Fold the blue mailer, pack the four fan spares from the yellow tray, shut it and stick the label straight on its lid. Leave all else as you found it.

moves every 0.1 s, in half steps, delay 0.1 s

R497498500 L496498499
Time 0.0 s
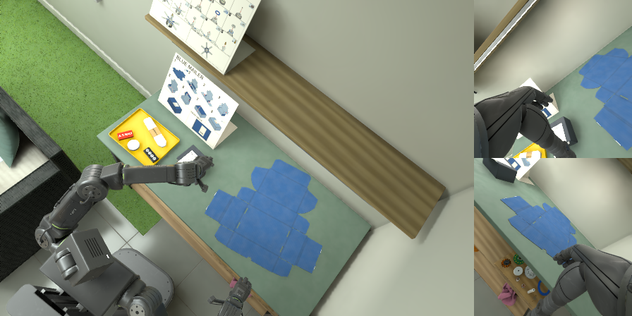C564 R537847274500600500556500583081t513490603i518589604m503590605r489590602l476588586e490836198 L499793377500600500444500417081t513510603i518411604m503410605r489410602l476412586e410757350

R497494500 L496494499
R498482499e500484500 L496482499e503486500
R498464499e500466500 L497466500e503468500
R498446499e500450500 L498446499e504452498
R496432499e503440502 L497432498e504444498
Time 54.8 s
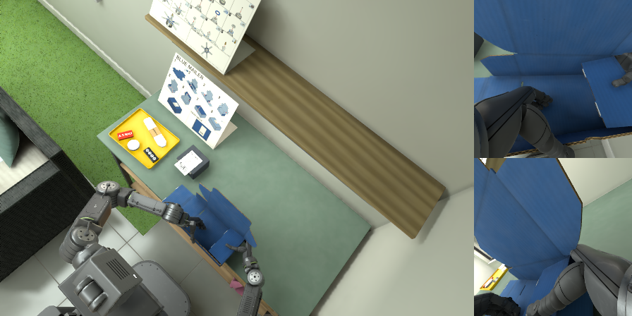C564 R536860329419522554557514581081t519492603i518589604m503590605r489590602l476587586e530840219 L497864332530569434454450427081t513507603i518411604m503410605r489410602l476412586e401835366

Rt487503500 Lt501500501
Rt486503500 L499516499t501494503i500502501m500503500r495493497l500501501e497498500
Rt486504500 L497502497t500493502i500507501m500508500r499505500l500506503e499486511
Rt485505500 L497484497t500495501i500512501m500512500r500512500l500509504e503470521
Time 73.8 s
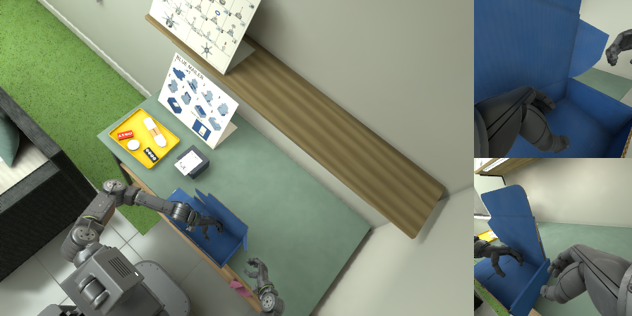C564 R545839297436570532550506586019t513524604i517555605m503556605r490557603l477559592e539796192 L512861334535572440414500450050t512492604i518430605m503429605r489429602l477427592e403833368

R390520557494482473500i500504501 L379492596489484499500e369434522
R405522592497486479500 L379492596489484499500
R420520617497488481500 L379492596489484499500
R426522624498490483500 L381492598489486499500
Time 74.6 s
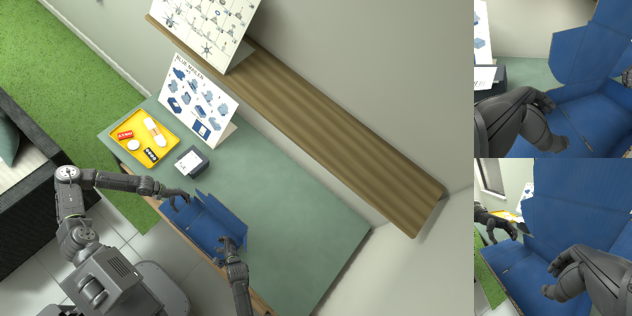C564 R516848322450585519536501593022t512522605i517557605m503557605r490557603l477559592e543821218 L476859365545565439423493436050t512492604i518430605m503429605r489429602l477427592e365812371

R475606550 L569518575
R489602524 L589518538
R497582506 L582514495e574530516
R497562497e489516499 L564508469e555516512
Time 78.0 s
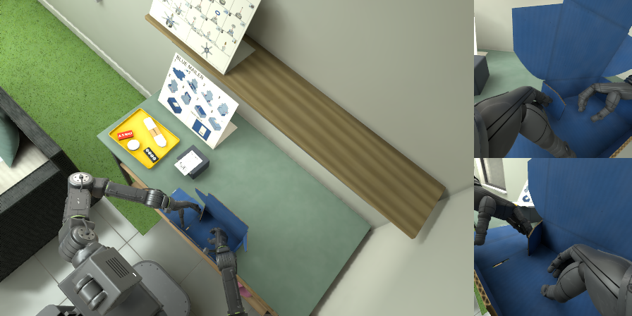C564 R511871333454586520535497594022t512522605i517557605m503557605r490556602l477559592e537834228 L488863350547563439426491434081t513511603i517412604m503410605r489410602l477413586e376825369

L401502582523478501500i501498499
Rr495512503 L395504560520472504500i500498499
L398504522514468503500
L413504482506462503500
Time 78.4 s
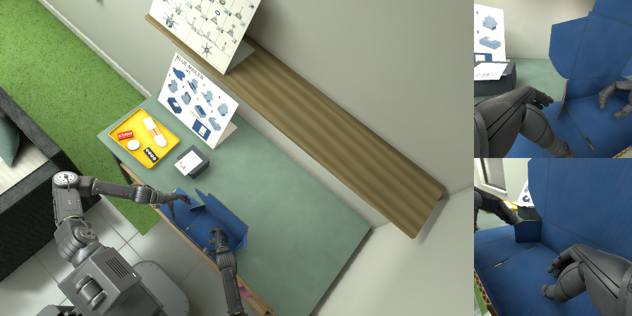C564 R511871333454586520535497594022t512522605i517557605m503557605r490556602l477559592e537834228 L474863361553569451434498425081t513511603i518414605m503410605r489410602l477413586e362818367

Rr495512503 L430502456501456501500e437498452
L474498448500460500500e474536459
Rr495512503 L531496448501470499500e524580470
L574494471
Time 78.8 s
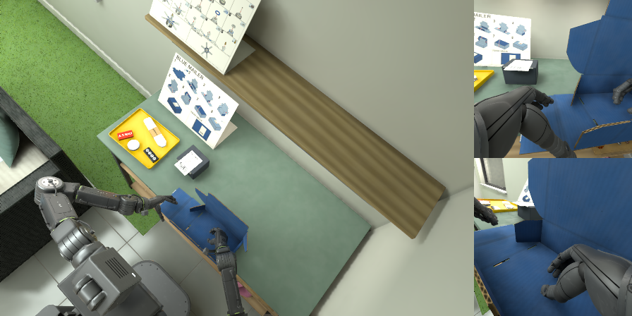C564 R511871332454586520535497594022t512522605i517557605m503557605r489557602l477559592e536834228 L462864358561571465451499413081t513511603i518414605m503410605r489410602l477413586e351816360

L583496508
L582498533500502500500
L579500533499508501500
L582500512500518500500
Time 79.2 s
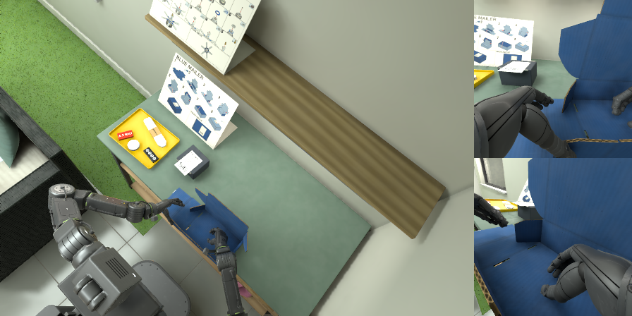C564 R511871332454586520535497594022t512522605i517557605m503557605r489557602l477559592e536834228 L473863356564571470457500410081t513511603i518414605m503410605r489410602l477413586e361829359

Rr496512504 L582502483500528500500t500499500
L581502458500528500500
L582502447500520500500
L580500446500506500500t503499501e584546491
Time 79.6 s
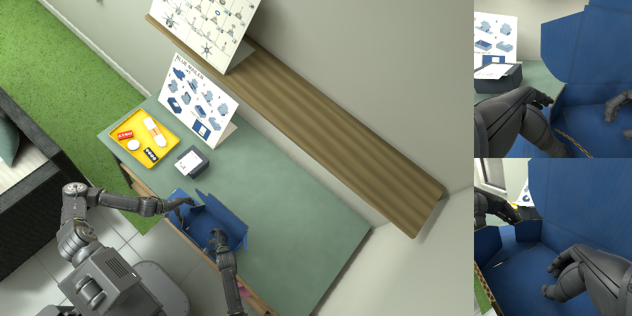C564 R511871333454586520535497593022t512522605i517557605m503557605r490556602l477559592e537834228 L487863355559571461445500416081t510510603i518414605m503410605r489410602l477413586e375835362

Rr495513504 L580500451500496500500i500496499
L568500462500490500500t505499501i500495498
Rr495514504 L554500473500488500500i501496499
L525500477500498500500t503501500i501496499
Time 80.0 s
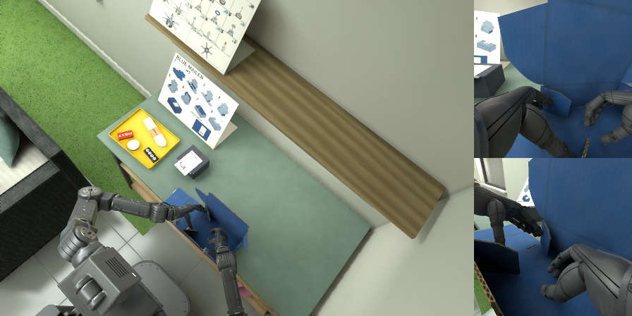C564 R511871333454586520535497593022t512522605i517557605m503557605r490556602l477559592e536834228 L497863348559571461445499416081t512509604i517412605m503410605r489410602l477413586e385840360

L497502473500512500500i502497499
L480502472500524500500
L474500480500526500500
L473498503499524499500t500502499
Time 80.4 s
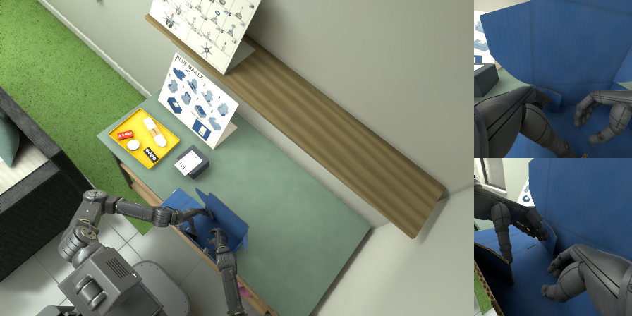C564 R511871332454586520535497593022t512522605i517557605m503557605r490557602l477559592e536834228 L499863344558571459443500418081t515509604i518410604m503410605r489410602l477413586e387842359

L469496534497518497500t499502499
L455498560492520494500t499503499
L433500580488524490500t498503499i500498500
L425498584486526488500
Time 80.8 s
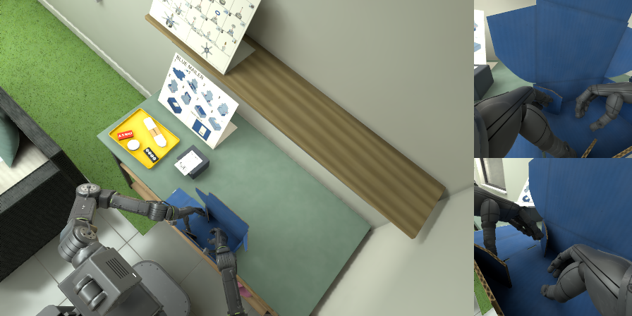C564 R511871332454586520535497593022t512522605i517557605m503557605r490557602l477559592e536834228 L494863346553570452433500426081t514510603i518411604m503410605r489410602l477413586e380835364

L430496577486524488500t499500500i499500500e442376550
Rr495514503 L448494561491514490500e467400538
L470496541i499502501e483436523
hold
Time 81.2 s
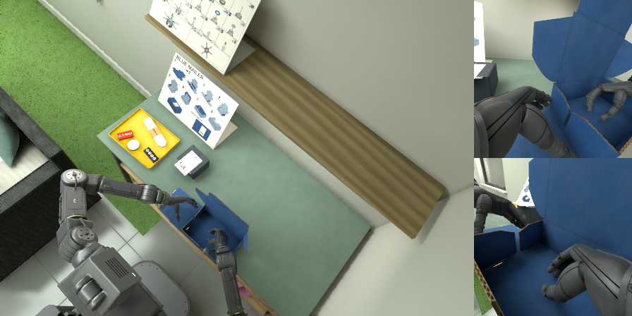C564 R511871332454586520535497593022t512522605i517557605m503557605r490557602l477559592e536834228 L482862357550563440423499436081t513512603i518409604m503410605r489410602l477413586e371817371

Rr495515504 Lt500499500i500501500
hold
hold
hold
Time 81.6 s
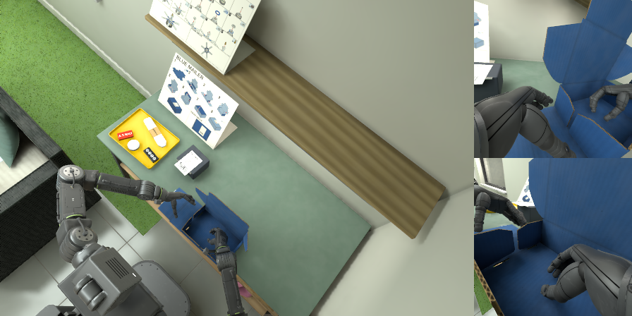C564 R511871332454586520535497593022t512522605i517557605m503557605r490557602l477559592e537834228 L480862360551561439423500436081t513510603i517413605m503410605r489410602l477413586e369814372

hold
hold
hold
hold
hold
Rr494515503
hold
hold
hold
Rr494516503
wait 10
L497500500503502494500t500489501i500504500m500506500r501506500l500505503
L490496498509504486500t500484501i500510500m500511500r501512500l500509504
L480494496517508477500t500484501i500509500m500512500r500512500l500510505
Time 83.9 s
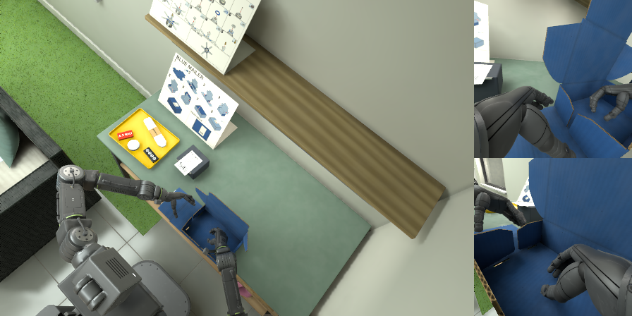C564 R511871332454586520535497593022t512522605i517557605m503557605r489557602l477559592e537834228 L480862360551561439423500436081t513508604i517415606m503412605r489411602l477414587e369814372

L472492496523510471500t500493501i500506499m500512500r500512500l500508503
Rr495516503 L466488498527510464500t500498500i500503499m500502500r500505500e483452508
L463488498530510462500t500488499i500502500m500501500r500504500l500501500
L461492493532502460500t500498500i501500500m500502500r500502500l500501500
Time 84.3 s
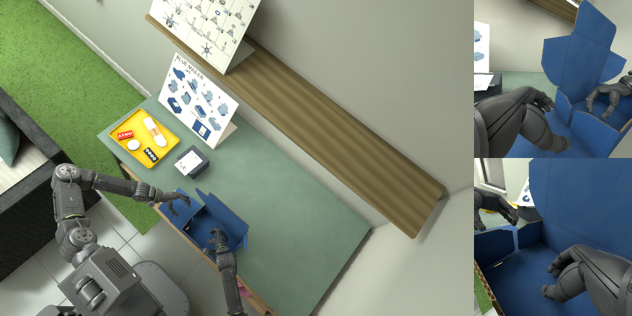C564 R511871332454586520535497593022t512522605i517557605m503557605r489557602l477559592e537834228 L477861360557560443422518441056t513494605i517426606m503425605r490426602l477426592e366809373

L458498487534496463500i500503500m500505500r500503500
L457502482535486468500t500499500i500501500m500501500
L457506482537480472500t501484498i500508500m500503500
L458508481537476472500t500502500i500501500m500502500
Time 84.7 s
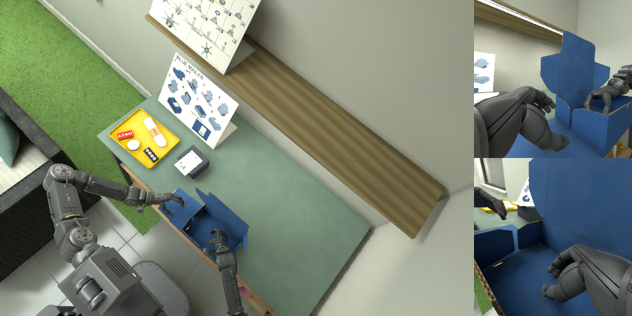C564 R511871332454586520535497593022t512522605i517557605m503557605r490557602l477559592e537834228 L470859358569556455428544446050t513490605i517428606m503428605r490428602l477427592e361808370

Rr494516503 L460510483537474472500
L460512483537474472500
L460512483537474472500
L460512480537474472500
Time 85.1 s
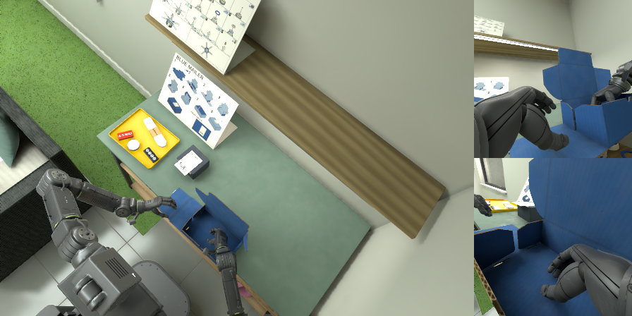C564 R511871332454586520535497593022t512522605i517557605m503557605r489557602l477559592e536834228 L463860356582552476444565449049t513491605i518429606m503429606r490429602l477427592e356811366

L460518483537476472500
L461542487535480470500e518552487
L466566496535488470500
Rr494515503 L485572508529494476500
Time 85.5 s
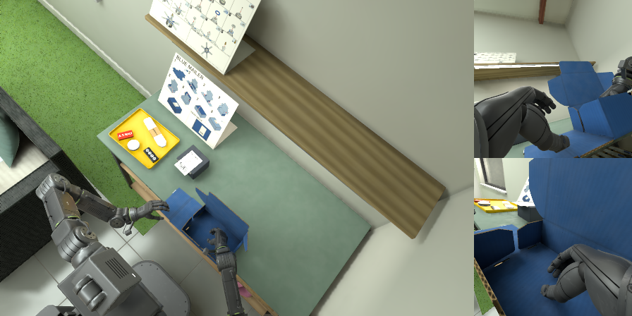C564 R511871332454586520535497593022t512522605i517557605m503557605r489558602l477559592e536834228 L457863354591541497462582457050t513492605i517429606m503429606r490429602l477427592e356816363

L509562519521498484500
L528542528
Rr495515503 L537526531
L530512524501500499500
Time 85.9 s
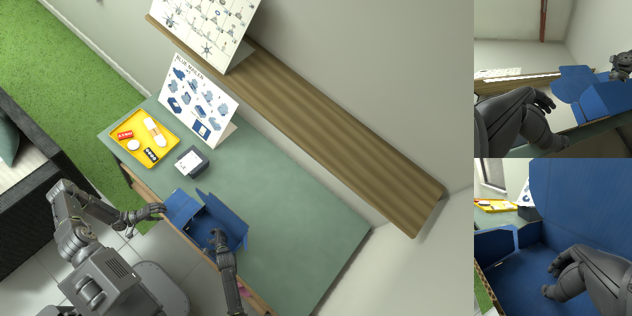C564 R511871332454586520536497593022t512522605i517557605m503557605r489558602l477559592e537834228 L456872356595530504473591468050t513492605i517429606m503429606r490429602l477427592e362826362

hold
hold
Rr495515504 L506500503
hold
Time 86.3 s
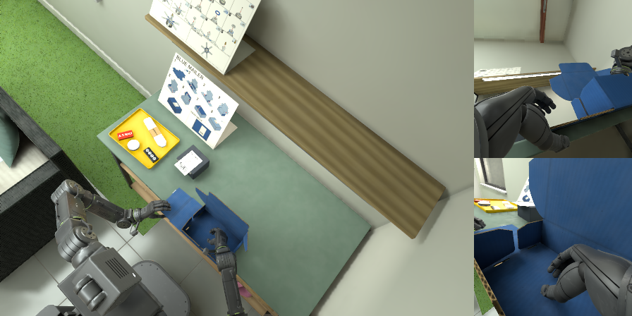C564 R511871332454586520535497593022t512522605i517557605m503557605r489557602l477559592e536834228 L459874359596529505474591469050t513492605i517429606m503429606r490429602l477427592e365828362

hold
hold
hold
L504502502
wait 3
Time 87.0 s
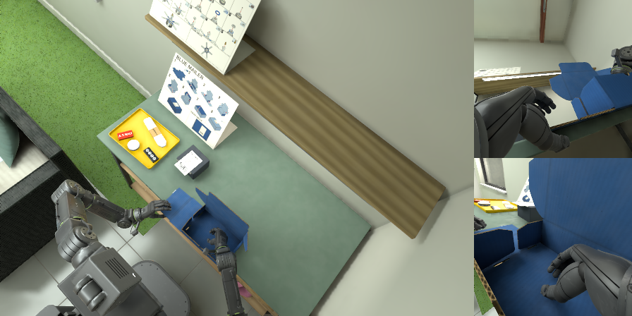C564 R511871332454586520535497593022t512522605i517557605m503557605r490557602l477559592e537834228 L460874359596529505474591469050t513492605i517429606m503429606r490429602l477427592e365828362

L503488503t500503500i500497500m500497500r500497500l500497500
L504474504t500509500i500491500m500491500r500491500l499493498
L507458505499500499500t500514500i500487500m500486500r500486500l499489496
L507448505497502497500t500515498i500488499m500484499r500487500l499489495
L508440503495504494500t500510498i500492498
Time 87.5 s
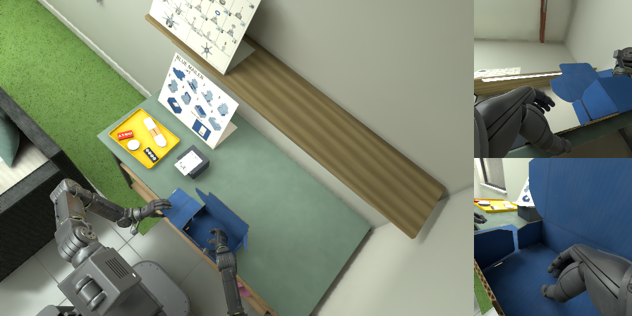C564 R511871332454586520535497593022t512522605i517557605m503557605r490557602l477559592e537834228 L460871360596529505474591469067t513500605i518420606m503421606r490420602l477420590e364826363

L508434503493506493500i500495499m500495500r500495500l500496498
L511426501491510490500r500497500
L514418501489512488500t500501500
L524410497488516490500
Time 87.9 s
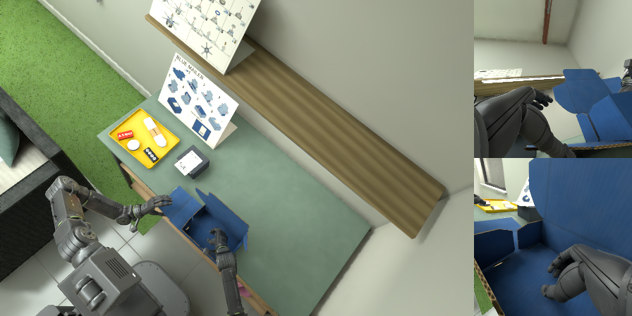C564 R511871332454586520535497593022t512522605i517557605m503557605r490557602l477559592e537834228 L461860360597526501476591466081t513511603i518411604m503410605r490411602l476412586e361821364

L536406492486518494500t500498501e495458518
L553408484487518506500t501496501
Rr495515503 L570414476486518518500t501495502
L582428468489516529500
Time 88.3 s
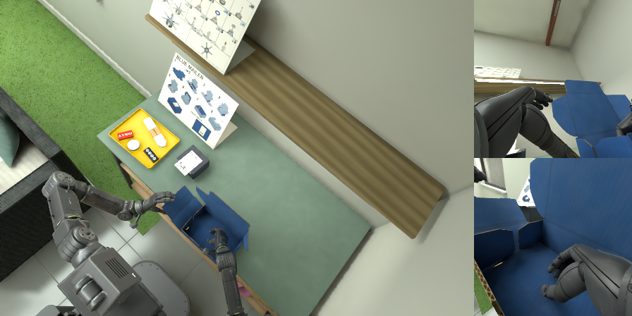C564 R511871332454586520536497593022t512522605i517557605m503557605r490557602l477559592e537834228 L466846359597522491476589462081t512513602i518411604m503411606r490410602l476412586e360815367

L589444464488516538500t501496502
L592462462488514543500t501496501
L591476463487516545500t501496501
L585492466481516539500
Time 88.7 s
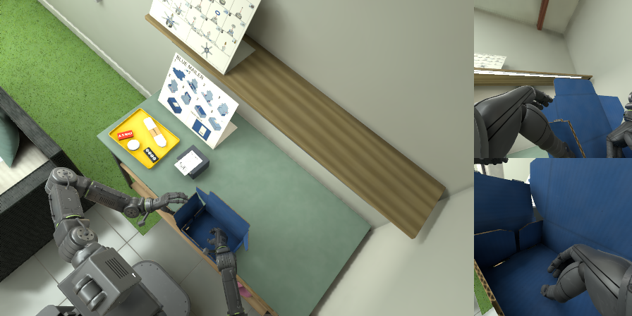C564 R511871332454586520536497593022t512522605i517557605m503557605r490557602l477559592e536834228 L479837354591538482457581459081t512511603i518411604m503411606r490410602l476412586e363813370

L578506470477518534500t501498501
L569522475472518531500
L562532479469518531500t501498500
L553542481467516530500
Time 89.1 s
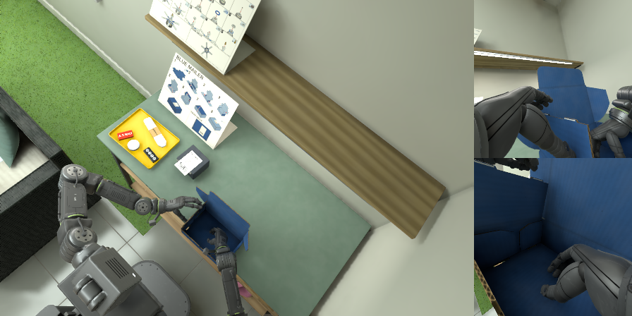C564 R511871332454586520536497593022t512522605i517557605m503557605r490557602l477559592e536834228 L491837348579553468439565456081t513510604i518411604m503411606r490410602l476412586e373814374

L545548484469514528500t500499500
L536550486475510523500
L527550489481508518500t500498500
L520550492488506511500t500498500
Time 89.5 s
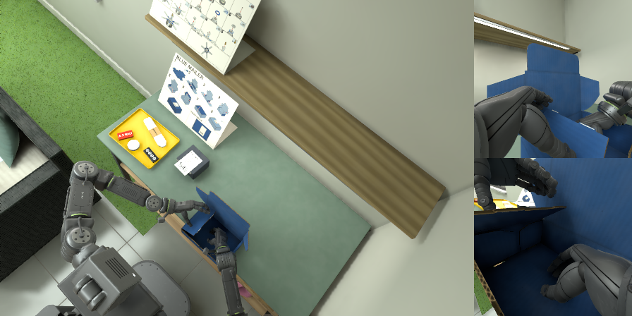C564 R511871332454586520536497593022t512522605i517557605m503557605r490557602l477559592e536834228 L497844345567557452426547452081t514509603i518411604m503411606r490410602l476412586e383812377

L513546494
L510534496497500503500t499498500
L506520497t498498500
Lt497499500
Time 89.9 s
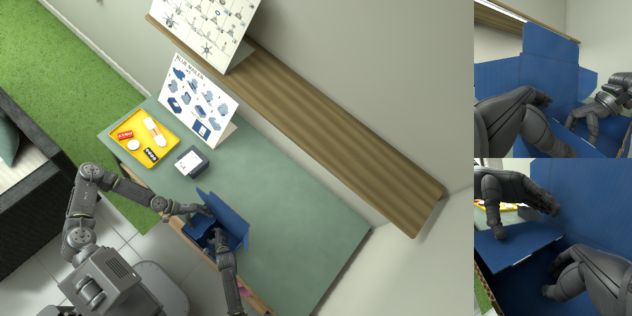C564 R511871332454586520535497593022t512522605i517557605m503557605r490557602l477559592e536834228 L499851344562558447422540452081t516507603i518411604m503411606r490410602l476412586e386816377

Rr494515503 L503504500t496500500
hold
Lt495500500
hold
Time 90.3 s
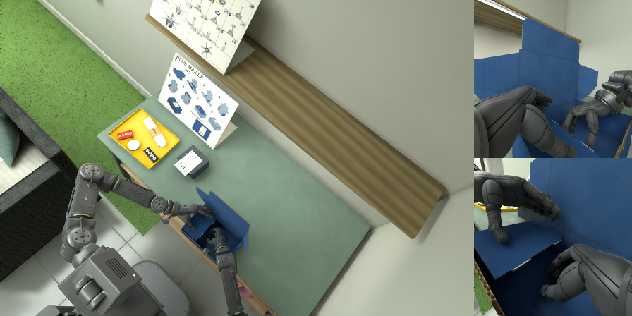C564 R511871332454586520535497593022t512522605i517557605m503557605r489557602l477559592e536834228 L500851343563558448422540451081t515506603i518411604m503411606r490410602l476412586e386816376

R503512497
R507496493 Lt495499500
R512476489497500506500
R512454486500502508500r495512502
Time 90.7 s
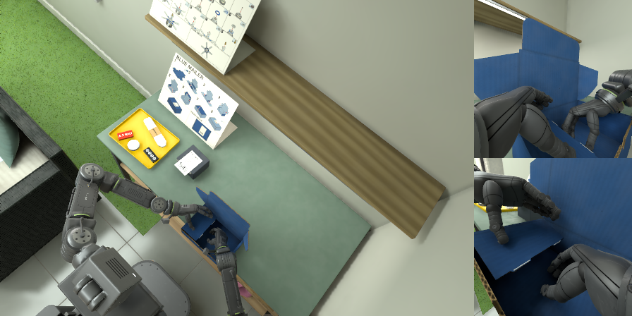C564 R511871332454586520535498593022t512522605i517557605m503557605r489560603l477559592e537834228 L500851343563558448422540451081t514506604i518411604m503411606r490410602l476412586e386816376

R503432486504504513500r497506500
R488418484506508519500r504492498
R472418487509510524500r505487498 Lt496500499
R465430494510512526500r504489498
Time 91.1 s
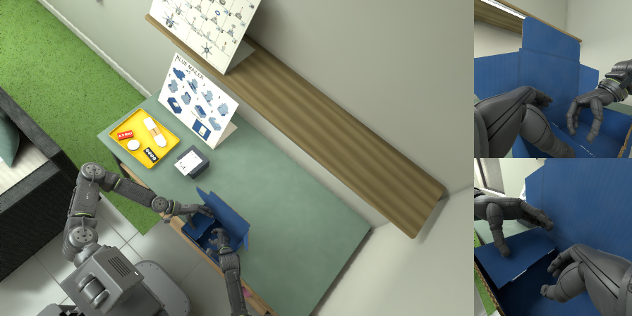C564 R512862330449583521537499593022t512522605i517557605m503557605r485569604l477559592e539831225 L500852344562558448422540451081t513506604i518411604m503411606r490410602l476412586e386816376

R462448505509510522500r502494499 Lt497500500
R461474517506506516500
R461496522
R465514524 Lt498500500
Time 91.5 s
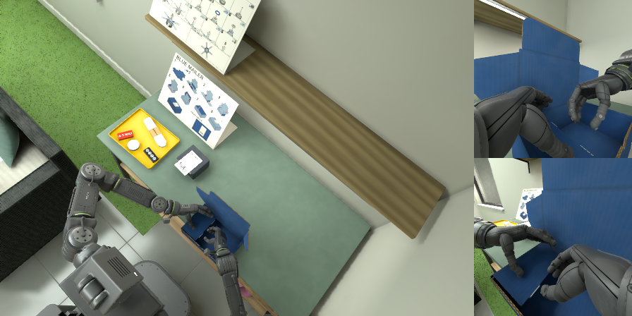C564 R506852331441576528543500590022t512522605i517557605m503557605r489558602l477559592e538831224 L500852344563558448422540451081t512505604i518411604m503411606r490410602l476412586e386816376

R472522520
R481526515 Lt498501499
R485526511 Lt498501499
R490526507
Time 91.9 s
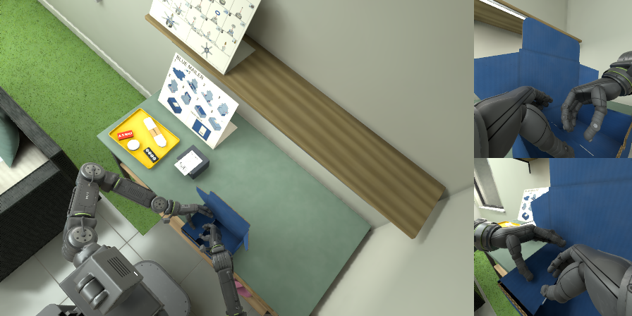C564 R501855334439574528543500590022t512522605i517557605m503557605r490557602l477559592e536835228 L500852344563558448422540451081t513505604i518411604m503411606r490410602l476412586e386816376

R491526505 Lt498501500
R488528505 Lt501503501
R487528506 Lt502504500
R485528508
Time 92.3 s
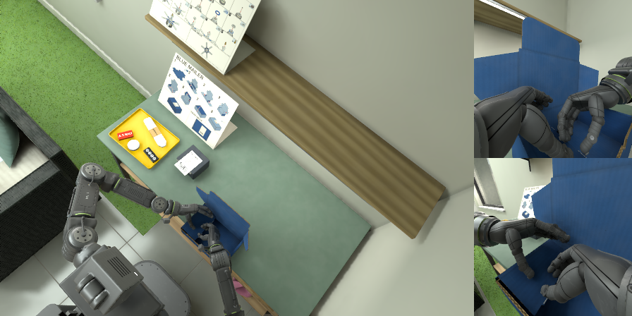C564 R500859336439574529543500590022t512522605i517557605m503557605r490557602l477559592e534837229 L500852344563558448422540451081t511507604i518411604m503411606r490410602l476412586e386816376

R488522508 Lt501502500
R491516505
R496508501
Rm500501501
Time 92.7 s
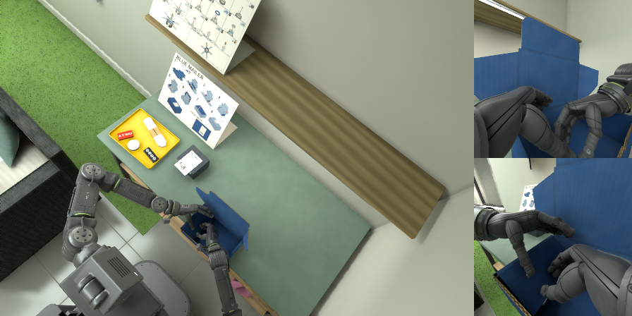C564 R498863337439574529543500590022t512522605i517557605m503556605r490557602l477559592e532839230 L500852344563558448422540451081t513510603i518411604m503411606r490410602l476412586e386816376

hold
hold
L488488508
L475478517
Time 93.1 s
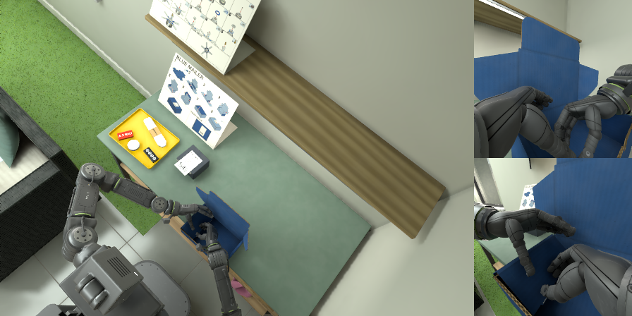C564 R498863337439574529543500590022t512522605i517557605m503556605r490557602l477559592e532840230 L500852344563558448422540451081t513510603i518411604m503411606r490410602l476412586e386816376

L463472528497498503500
Rm500502501 L457476533490496507500
L454488536479490516500e464448508
L456502538471486521500e473438511
